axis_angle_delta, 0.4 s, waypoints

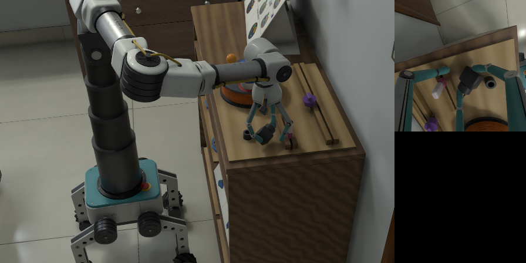R 489 -416 60, 14 5 -99, -63 77 -5, 58, tips 0 -33 199, 33 17 200, -32 17 200. Base. Camera 113 -1674 1174, 9 76 -64, 99 -16 -5

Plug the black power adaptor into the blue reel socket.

position: 0.2 -0.2 -0.3; rotation: -0.76 -0.65 0.02 3.1; gripper: 4.3; thumb: 0.0 0.0 0.0; index: -2.0 -0.4 -0.4; middle: 1.8 -0.2 -0.4
base: 0.0 0.0 0.0
